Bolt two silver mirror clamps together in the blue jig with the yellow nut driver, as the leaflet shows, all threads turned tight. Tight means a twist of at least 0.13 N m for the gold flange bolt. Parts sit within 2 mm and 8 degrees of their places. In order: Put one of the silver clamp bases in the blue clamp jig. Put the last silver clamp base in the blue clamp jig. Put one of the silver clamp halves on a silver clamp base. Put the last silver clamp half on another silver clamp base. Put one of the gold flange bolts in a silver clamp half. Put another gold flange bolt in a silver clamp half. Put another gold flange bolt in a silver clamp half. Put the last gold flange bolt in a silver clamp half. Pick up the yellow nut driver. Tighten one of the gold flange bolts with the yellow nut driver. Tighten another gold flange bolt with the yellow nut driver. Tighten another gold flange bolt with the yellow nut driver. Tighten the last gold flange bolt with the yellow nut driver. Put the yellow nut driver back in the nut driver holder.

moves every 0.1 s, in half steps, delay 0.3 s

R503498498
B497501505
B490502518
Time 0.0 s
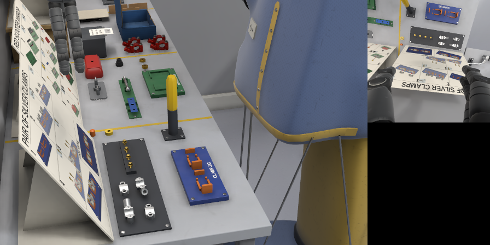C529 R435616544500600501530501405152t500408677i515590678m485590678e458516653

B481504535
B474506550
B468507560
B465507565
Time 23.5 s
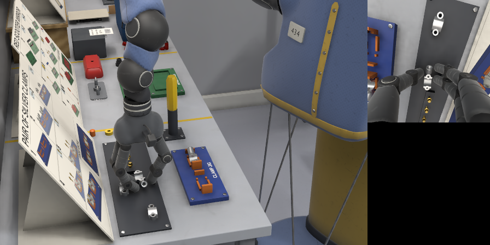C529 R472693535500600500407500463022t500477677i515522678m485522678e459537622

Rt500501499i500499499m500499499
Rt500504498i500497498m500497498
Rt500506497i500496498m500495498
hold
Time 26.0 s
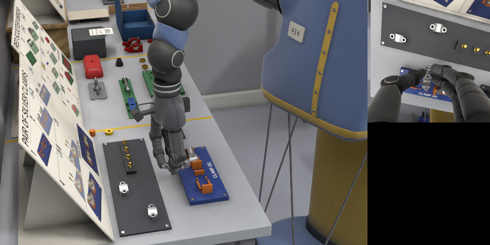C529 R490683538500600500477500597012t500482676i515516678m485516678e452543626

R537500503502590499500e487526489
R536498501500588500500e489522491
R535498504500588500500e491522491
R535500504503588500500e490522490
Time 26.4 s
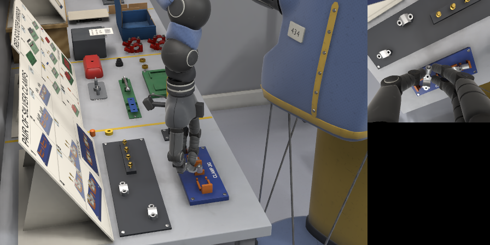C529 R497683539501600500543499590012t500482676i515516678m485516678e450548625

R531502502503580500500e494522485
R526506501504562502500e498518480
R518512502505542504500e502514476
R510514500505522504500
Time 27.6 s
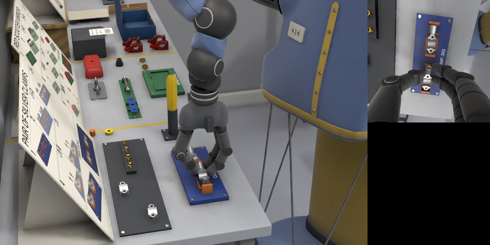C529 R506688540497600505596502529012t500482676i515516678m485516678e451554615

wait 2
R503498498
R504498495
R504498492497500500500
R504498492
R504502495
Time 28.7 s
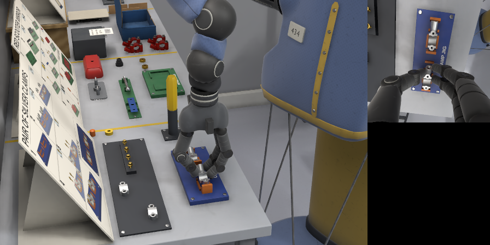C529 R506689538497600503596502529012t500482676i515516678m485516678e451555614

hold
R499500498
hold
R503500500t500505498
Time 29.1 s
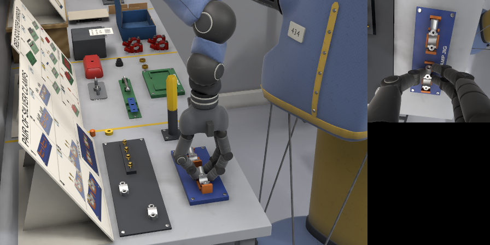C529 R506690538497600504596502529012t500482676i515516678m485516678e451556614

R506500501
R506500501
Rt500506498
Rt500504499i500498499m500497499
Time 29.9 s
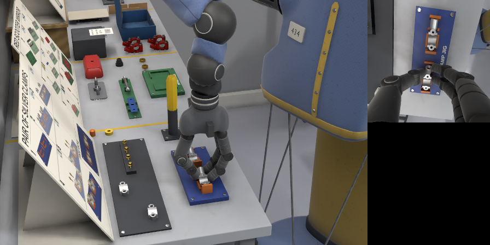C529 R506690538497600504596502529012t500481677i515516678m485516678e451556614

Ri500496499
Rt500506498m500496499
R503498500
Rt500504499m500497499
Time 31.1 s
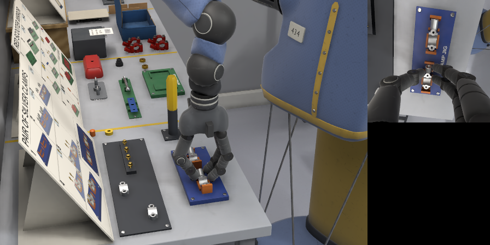C529 R506690538497600504596502529019t500479677i515519678m485520678e451556614

hold
R502484499
R500468497
R495456494504498499500e512472506
R485456483509496499500
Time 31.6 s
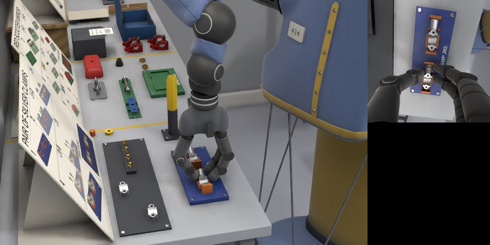C529 R506690538497600504596502529022t500477677i515521678m485522678e451556614

R465470461516490498500
R445490444522484496500
R428498428528480497500e557500412
R422498423530480498500e581500390
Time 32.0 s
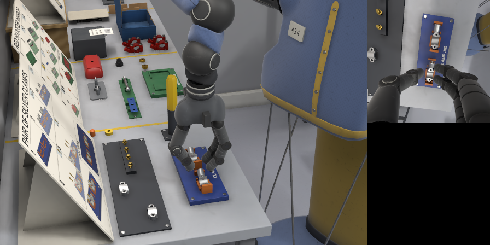C529 R504681536498600508595500531022t500477677i515521678m485522678e453550615

R426498425529480499500e592506382
R431500432526480498500e594524380
R444502447522484499500e589528394
R462508461516488501500e586520411
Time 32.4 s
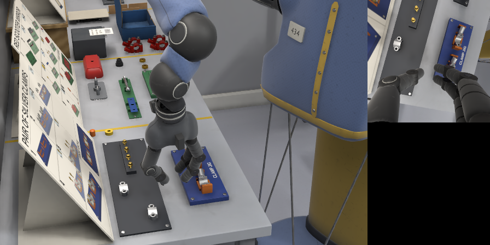C529 R486681519499595531589487544022t500477677i515521678m485522678e470551592

R478512476508492504500e565508440
R493514490e535506467
R498510501e514504485
R500506503e503508490
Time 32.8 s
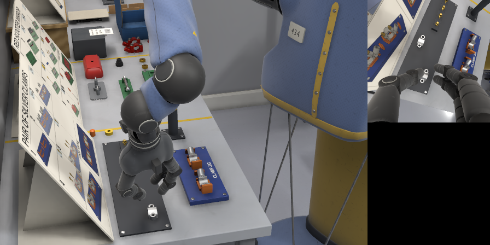C529 R477683510497591542584479550022t500477677i515521678m485522678e487554575

R501502502
R503500500500500500500
hold
hold
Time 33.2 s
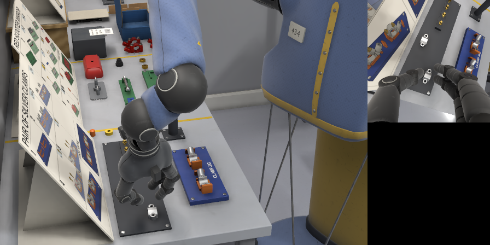C529 R477685510496591542584480550022t500477677i515521678m485522678e488554573

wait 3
R501498502
hold
hold
R505504504500502500500
R508510504
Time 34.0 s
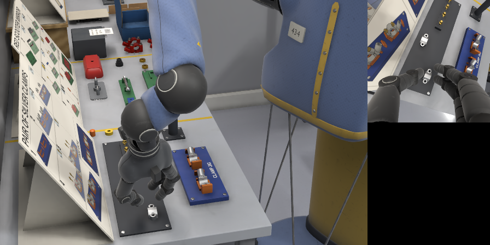C529 R477686510496590542584480550022t500477677i515521678m485522678e488554574

R507516503500504500500
R506518501
R504520502
R503522500
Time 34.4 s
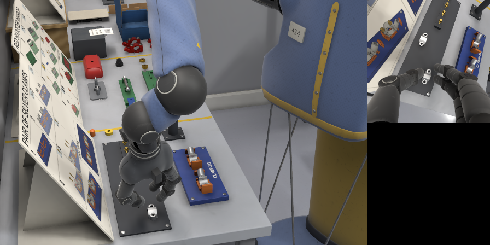C529 R478687510497590542585480549022t500477677i515521678m485522678e487555574

R503516500
R503510500
Rt500499500
R503506500500500500500t500498500
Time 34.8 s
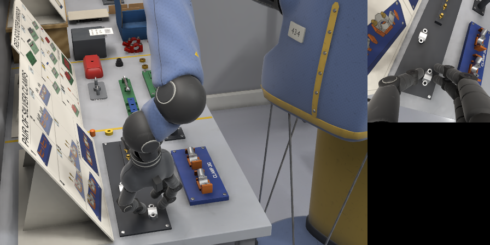C529 R478692510497590543585480548021t500478677i515521678m485522678e485559573

Rt500504500i500495500m500494499
R504504502t500503501m500494500
Rm500494500
Rt500498501i500495500m500500499
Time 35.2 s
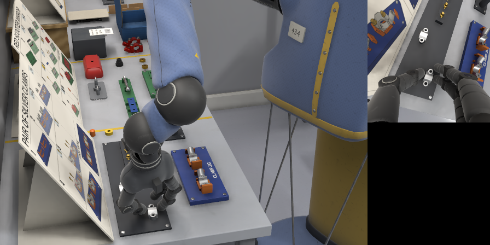C529 R478692510496591542586481548020t500479676i515521678m485522678e485559573

Ri500495500m500500499
hold
Ri500495500
Ri500495500
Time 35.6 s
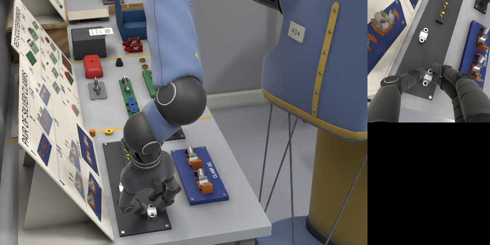C529 R478692510496591542586481548013t500481676i515514678m485519678e485559573

Ri500495500
Rt500501500i500500499
Rt500503499i500499499m500496499
Rt500504499
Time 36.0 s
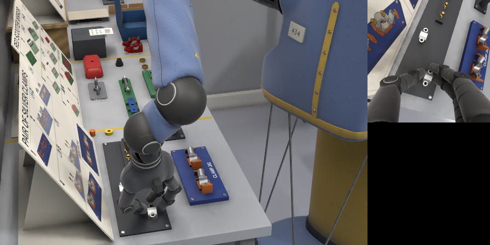C529 R478692510496591542586481548011t500481676i515510678m485519678e485559573

hold
Rm500496499
Ri500499500
hold
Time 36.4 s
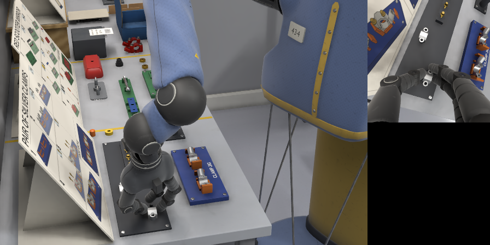C529 R478693510496591542586481548008t500483675i515508677m485519678e485559573

hold
R504492502m500495499
R504482502
R504464502
R506450505t500501500i500501500m500497499
R519450516500498500500
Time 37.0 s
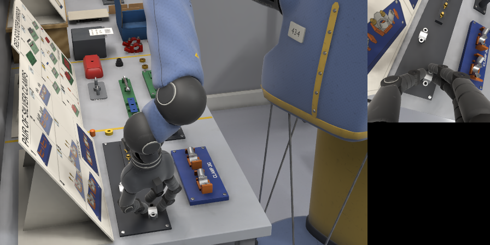C529 R478691510497591542585481548008t500482676i515507677m485518678e485558573

R537462530
R560478548500496500500e491468529
R577492563502494499500
R588498570502494499500
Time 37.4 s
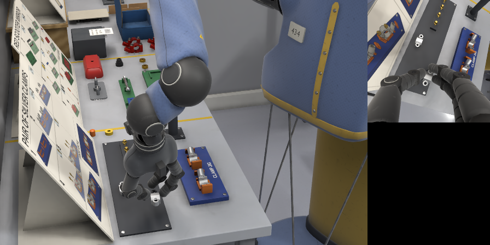C529 R482682514496591542585481549009t500482676i515508677m485518678e485551578

R588500570502494499500
R572504559502496499500t500503499i500499500e484494519
R556508543503498498500m500496499
R532512524t500504499
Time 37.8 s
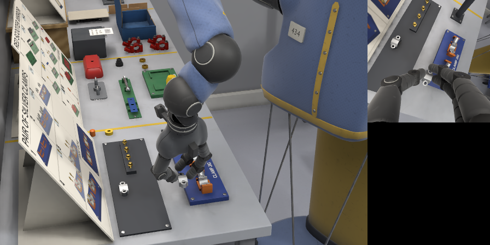C529 R498681528494591542582481554009t500482676i515508677m485518678e481545586

R516516508t500503499
R507514503
R503508500t500501499
hold
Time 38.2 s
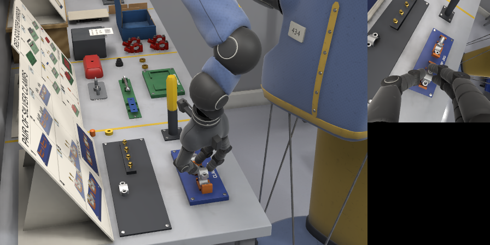C529 R506684534494590542582480554008t500483676i515507677m485519679e479545587

R503498500
Rt500502500
hold
hold
hold
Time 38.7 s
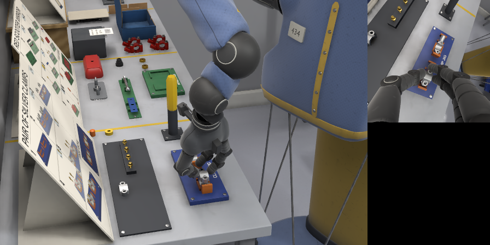C529 R506685535494590543582480554009t500482676i515507677m485518678e479546586

hold
R503498498498498501500
R505498496
R505498496498500501500
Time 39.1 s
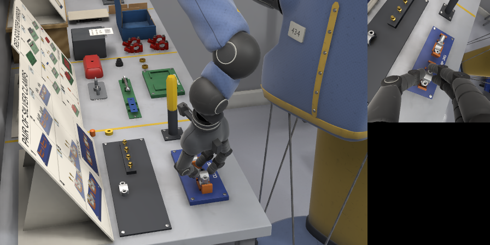C529 R506685535494590543582480554009t500482677i515507677m485518678e479547586

hold
R502502499
R502504499
R503504498
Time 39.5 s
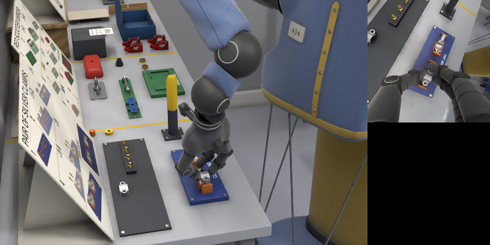C529 R506685534493591542581481555009t500482677i515507677m485518678e479546586

R503502498
hold
hold
hold
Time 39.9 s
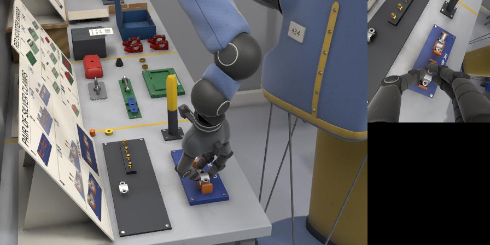C529 R506686533493591542581481555008t500482677i515507677m485518678e479547586

Rm500497499
R503500500t500501500m500499500
Rt500499500m500501500
Rt500498500i500502500m500502500
Rt500497500i500504500m500503500
Rt500496500i500505500m500504500
Ri500507500
Rt500499500i500510501m500500499
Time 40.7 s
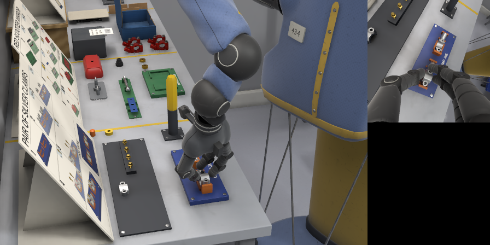C529 R506687534493591542581481555012t500480677i515509677m485520679e479547586

hold
Ri500506501
hold
hold
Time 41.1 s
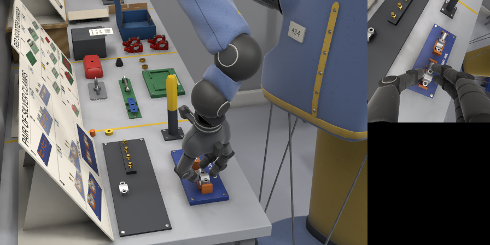C529 R506687534493591542581481555020t500477677i515518678m485522678e479547586

R502482499t500499500i500501500
R497468500i500501500
R483470500
R463482500
R432492498e495494511
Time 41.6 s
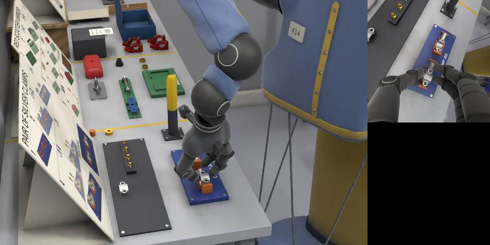C529 R506686533493591542581481555021t500478677i515521678m485521678e479547586

R406496496501502502500
R393496499
R389496497498502501500
R390496498
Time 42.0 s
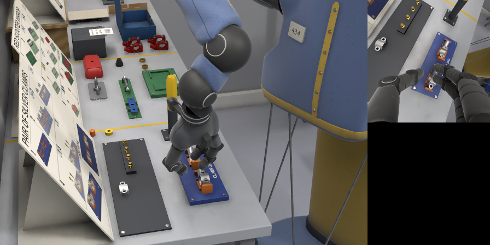C529 R495681533494591542582480554022t500477677i515521678m485521678e478544590

R396498499
R417502498500500503500e497512492
R442508498
R472512498
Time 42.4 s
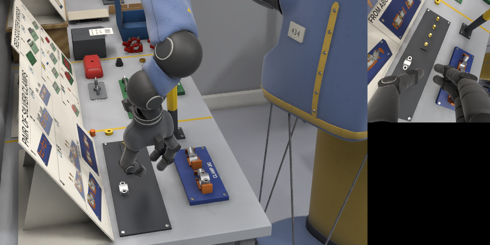C529 R474681532495591542582480553022t500477677i515521678m485521678e474545592

R490514500
R500510500
R502506499
hold
